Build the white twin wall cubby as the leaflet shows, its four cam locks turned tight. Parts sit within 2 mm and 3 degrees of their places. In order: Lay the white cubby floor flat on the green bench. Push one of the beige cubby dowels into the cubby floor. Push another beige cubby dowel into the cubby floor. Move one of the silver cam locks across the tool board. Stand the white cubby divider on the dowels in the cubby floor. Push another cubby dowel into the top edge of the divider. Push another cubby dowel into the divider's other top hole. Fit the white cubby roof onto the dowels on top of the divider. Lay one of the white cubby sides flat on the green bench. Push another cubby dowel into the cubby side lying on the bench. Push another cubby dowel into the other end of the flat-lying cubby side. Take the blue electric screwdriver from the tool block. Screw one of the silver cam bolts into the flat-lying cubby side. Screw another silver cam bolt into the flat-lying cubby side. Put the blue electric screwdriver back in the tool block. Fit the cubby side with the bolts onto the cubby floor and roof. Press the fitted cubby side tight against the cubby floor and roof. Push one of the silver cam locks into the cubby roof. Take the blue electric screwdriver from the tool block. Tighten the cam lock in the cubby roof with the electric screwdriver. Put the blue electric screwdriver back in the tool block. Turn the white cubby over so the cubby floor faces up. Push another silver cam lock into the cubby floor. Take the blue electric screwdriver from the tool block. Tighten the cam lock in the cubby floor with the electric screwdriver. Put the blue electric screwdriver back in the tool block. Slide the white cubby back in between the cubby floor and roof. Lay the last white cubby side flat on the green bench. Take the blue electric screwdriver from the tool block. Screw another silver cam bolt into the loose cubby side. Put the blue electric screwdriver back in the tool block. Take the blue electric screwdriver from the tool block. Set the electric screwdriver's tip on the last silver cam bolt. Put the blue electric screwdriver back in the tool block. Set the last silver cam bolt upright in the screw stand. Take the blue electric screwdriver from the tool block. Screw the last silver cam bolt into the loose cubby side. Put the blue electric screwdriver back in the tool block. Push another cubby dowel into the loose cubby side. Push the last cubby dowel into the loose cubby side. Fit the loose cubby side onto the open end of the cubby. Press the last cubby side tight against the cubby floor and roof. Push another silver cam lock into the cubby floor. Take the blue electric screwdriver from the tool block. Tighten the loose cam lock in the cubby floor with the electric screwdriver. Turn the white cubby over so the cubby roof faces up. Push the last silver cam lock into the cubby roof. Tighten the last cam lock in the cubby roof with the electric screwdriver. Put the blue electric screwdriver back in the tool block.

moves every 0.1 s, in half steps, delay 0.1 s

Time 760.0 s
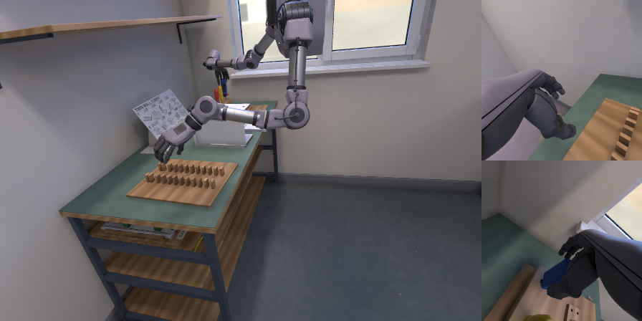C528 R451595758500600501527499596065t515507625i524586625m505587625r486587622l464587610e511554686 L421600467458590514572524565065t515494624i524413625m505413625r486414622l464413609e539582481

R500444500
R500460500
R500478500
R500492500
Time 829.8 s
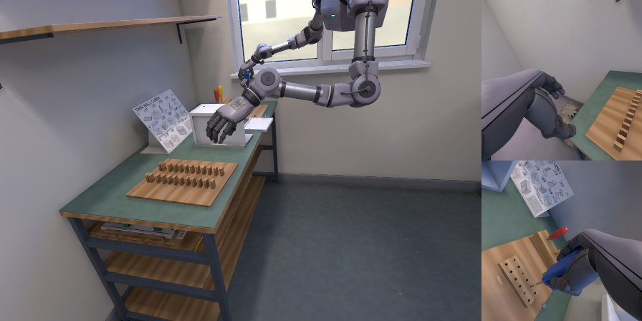C528 R498592720489596527401491491035t515520624i522569625m505569625r487567622l468564610e603531686 L473580452458590514572524565065t515494624i524413625m505413625r486414622l464413609e591562467

R498512506i499480494r498496499
R496516505i499480494r498496499
R496516505i499480494r498496499
R498516506i499480494r498496499
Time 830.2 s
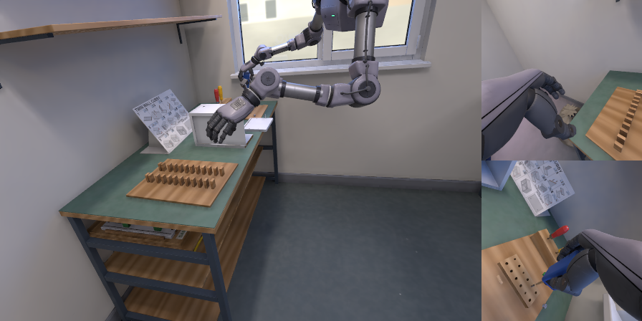C528 R498595720489596527401491491035t515520624i522569625m505570625r487567622l468564610e602534684 L473580452458590514572524565065t515494624i524413625m505413625r486414622l464413609e591562467

R498512506i499480494r498496499
R497508501i499480493r498496499
R498502499i499480493r498496499
Ri499480494r498496499
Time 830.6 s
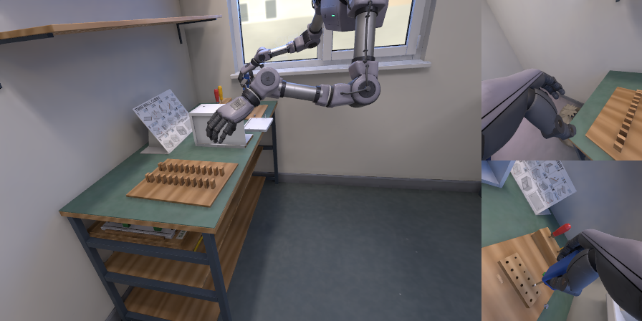C528 R497598721489596527401491491035t515520624i522569625m505569625r487567622l468564610e600536682 L473580452458590514572524565065t515494624i524413625m505413625r486414622l464413609e591562467

Ri499480494r498496499
Ri499480494r498496499
Ri499480494r498496499
Ri499480494r498496499
Ri499480494r498496499
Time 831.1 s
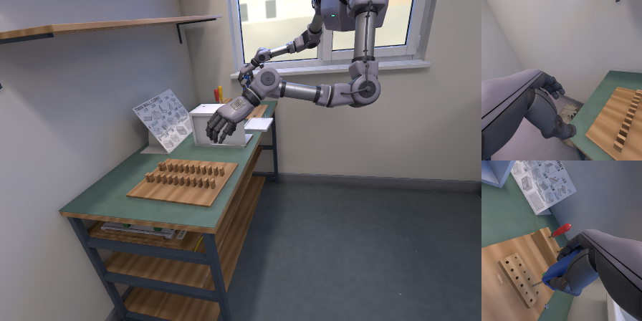C528 R497598721489596527401491491035t515520624i522569625m505570625r487567622l468564610e600536683 L473580452458590514572524565065t515494624i524413625m505413625r486414622l464413609e591562467

Ri499480493r498496499
Ri499480493r498496499
Ri499480494r498496499
R499500502i499480494r498496499
R499502502i499480494r498496499
R499502502i499480494r498496499
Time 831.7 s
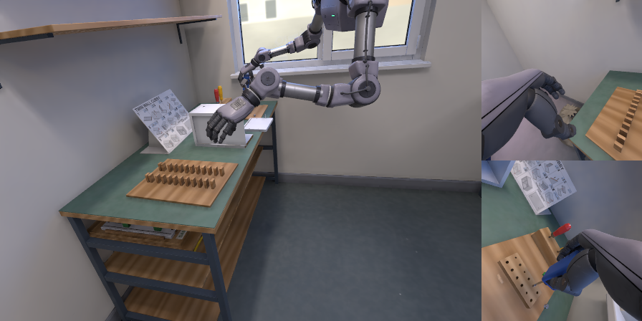C528 R497598721489596527401491491035t515520624i522569625m505570625r487567622l468564610e600536682 L473580452458590514572524565065t515494624i524413625m505413625r486414622l464413609e591562467

R499502502i499480494r498496499
Ri499480494r498496499
R500502500i499480493r498496499
R500502500i499480493r498496499
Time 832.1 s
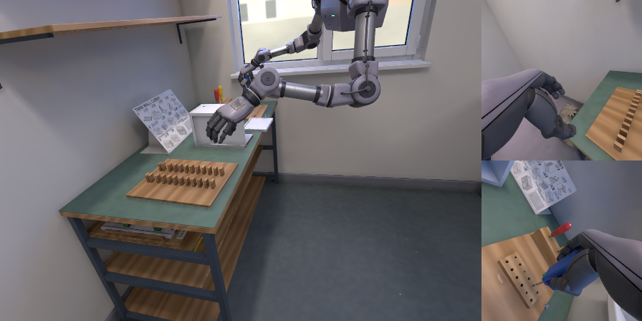C528 R497599721489596527401491491035t515520624i522569625m505570625r487567622l468564610e600536682 L473580452458590514572524565065t515494624i524413625m505413625r486414622l464413609e591562467

R499504502i499480493r498496499
Ri499480494r498496499
Ri499480494r498496499
R502506501i499480494r498497499
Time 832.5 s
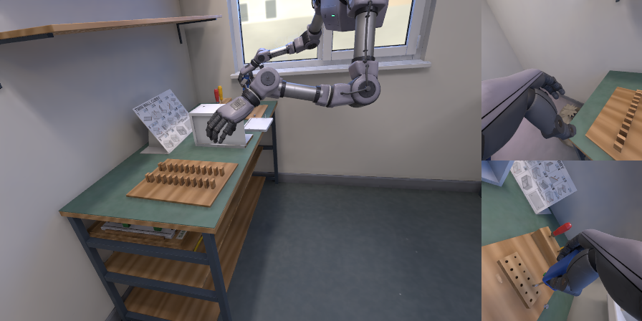C528 R497599722488595527401491491035t515520624i522569625m505569625r487567622l468564610e600537682 L473580452458590514572524565065t515494624i524413625m505413625r486414622l464413609e591562467

Ri499480494r498497499
R502508501i499480494r498497500
R501510503i499480494r498497500
R501512503i499480494r498497500
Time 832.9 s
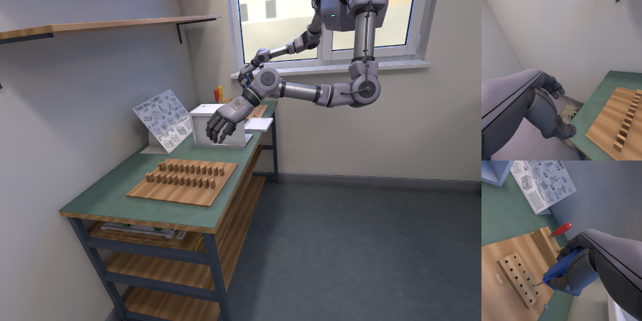C528 R497599722488595528401490491035t515520624i522569625m505569625r487567622l468564610e599537682 L473580453458590514572524565065t515494624i524413625m505413625r486414622l464413609e591562467

Ri499480493r498496499
Ri499480493r498496499
Rt503539486i499480494r498496499
Ri499480494r498497500
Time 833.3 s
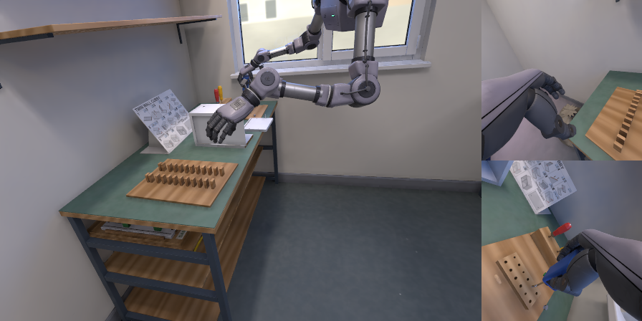C528 R496599722488595528401490491035t515520624i522569625m505569625r487567622l468564610e599537681 L473580453458590514572524565065t515494624i524413625m505413625r486414622l464413609e591562467

Ri499480494r498497500
Ri499480494r498497500
Ri499480494r498496499
Ri499480494r498496499
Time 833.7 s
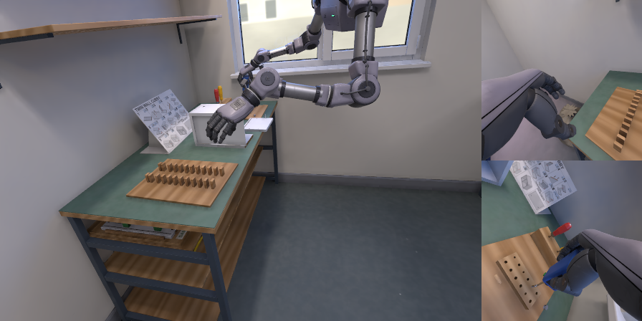C528 R496599722488595528401490491035t515520624i522569625m505569625r487567622l468564610e599537681 L473580453458590514572524565065t515494624i524413625m505413625r486414622l464413609e591562467

Ri499480494r498496499
Ri499480494r498497499
Ri499480494r498497499
Ri499480494r498497500
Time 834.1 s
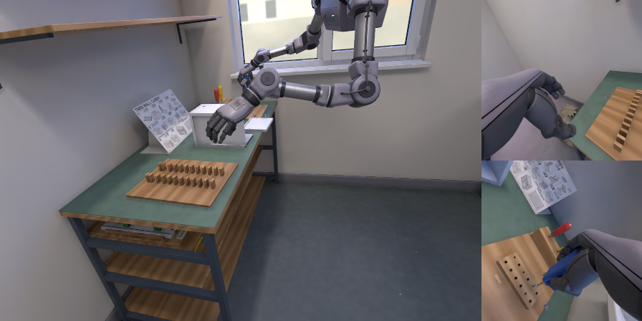C528 R496599722488595528401490491035t515520624i522569625m505569625r487567622l468564610e599537681 L473580453458590514572524565065t515494624i524413625m505413625r486414622l464413609e591562467

Ri499480494r498497500
Ri499480494r498497500
Ri499480494r498496499
Ri499480494r498496499
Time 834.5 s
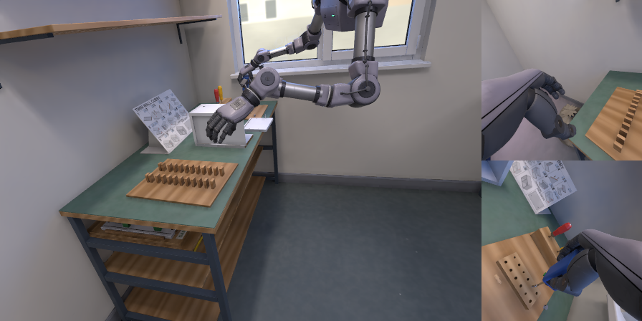C528 R496599722488595528401490491035t515520624i522569625m505569625r487568622l468564610e599537681 L473580453458590514572524565065t515494624i524413625m505413625r486414622l464413609e591562467

Ri499480494r498496499
Ri499480494r498497500
Ri499480494r498497500
Ri499480494r498497499
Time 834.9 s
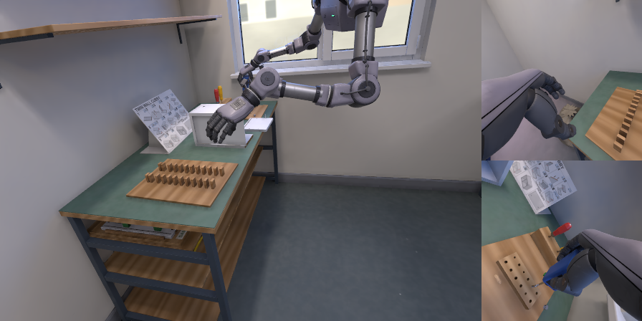C528 R496599722488595528401490491035t515520624i522569625m505569625r487568622l468564610e599537681 L473580453458590514572524565065t515494624i524413625m505413625r486414622l464413609e591562467

Ri499480494r498496499
Ri499480494r498496499
Ri499480494r498497500
Ri499480494r498497500
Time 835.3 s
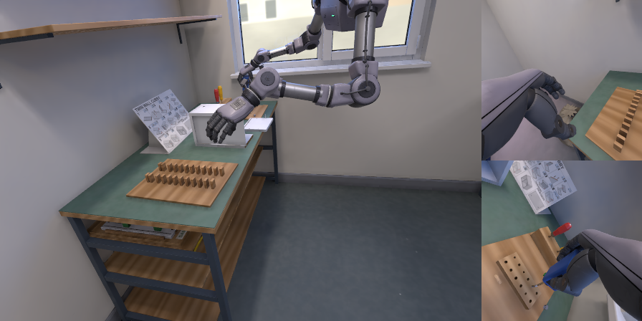C528 R496599722488595528401490491035t515520624i522569625m505569625r487567622l468564610e599537681 L473580453458590514572524565065t515494624i524413625m505413625r486414622l464413609e591562467

Ri499480494r498497500
Ri499480494r498496499
R502510501i499480494r498496499
R499508502500500500500i499480494r498496499
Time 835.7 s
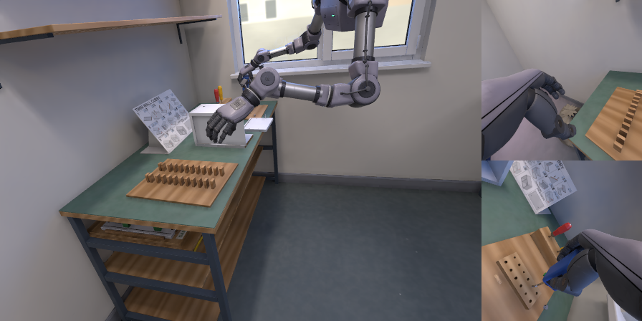C528 R496599722488595528401490491035t515520624i522569625m505569625r487567622l468564610e599537681 L473580453458590514572524565065t515494624i524413625m505413625r486414622l464413609e591562467

R499504502i499480494m500486495r498497499
R499502502i499480494r498497499
R499502508496500498500i499480494r498497499
R494498515491500496500i499480494r498497500
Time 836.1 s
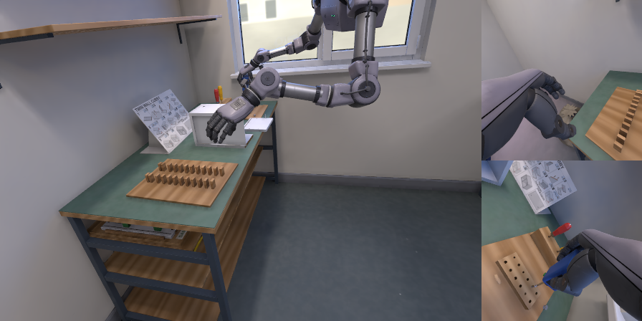C528 R496599722488595527401491491035t515520624i522569625m505570625r487568622l468564610e598537681 L473580453458590514572524565065t515494624i524413625m505413625r486414622l464413609e591562467

R493498521487500495500t504539486i499480494r498497500
R491498522487500495500i499480494r498497500
R493498523487500495500i499479493r498496499
R492498520487500495500i499479493r498496499
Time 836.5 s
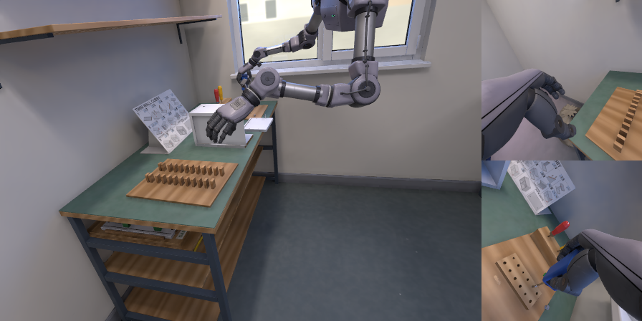C528 R494598726492598519401494492035t515520624i522569625m505570625r487568622l468564610e591535682 L473580453458590514572524565065t515494624i524413625m505413625r486414622l464413609e591562467

R493500521488500493500i499480494r498496499
R492500520488500493500i499480494r498496499
R492500520487500495500i499480494r498496499
R492502520487500495500i499480494r498496499
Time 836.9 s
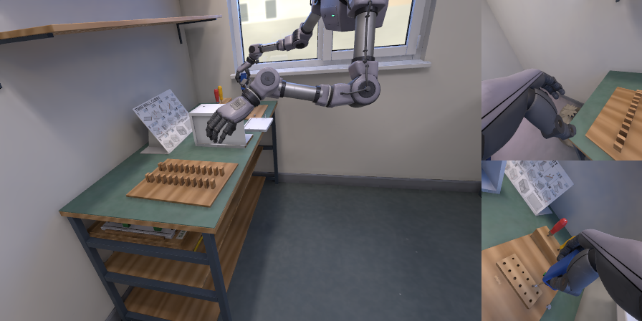C528 R493597730497599510400497492035t515520624i522569625m505570625r487568622l468564610e580533681 L473580453458590514572524565065t515494624i524413625m505413625r486414622l464413609e591562467

R492498520489500495500i499479494r498496499
R494502515490500494500i499480494r498497499
R496504509492500494500i499479494r498497499
R496504505494500498500i499480493r498497500
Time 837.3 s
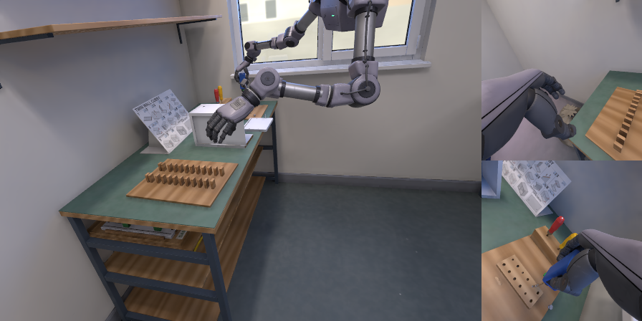C528 R491597733500600502400500492035t515520624i522569625m505570625r487568622l468564610e567528679 L473580453458590514572524565065t515494624i524413625m505413625r486414622l464413609e591562467

Ri499479493r498497500
Ri499479493r498497500
Ri499480494r498496499
Ri499480494r498496499
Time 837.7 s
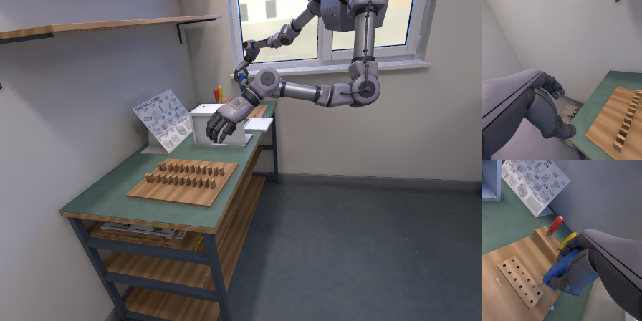C528 R491597734501600500400501492035t515520624i522569625m505570625r487568622l468564610e565527679 L473580453458590514572524565065t515494624i524413625m505413625r486414622l464413609e591562467

Ri499480494r498496499
Ri499480493r498497499
Ri499479493r498497499
Ri499479493r498497500
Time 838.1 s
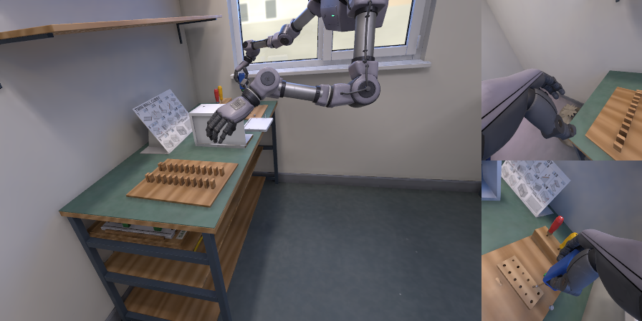C528 R491597734501600500400501492035t515520624i522569625m505570625r487568622l468564610e564527679 L473580453458590514572524565065t515494624i524413625m505413625r486414622l464413609e591562467

Ri499480494r498497500
Ri499480494r498497500
Ri499480494r498496499
Ri499479493r498496499
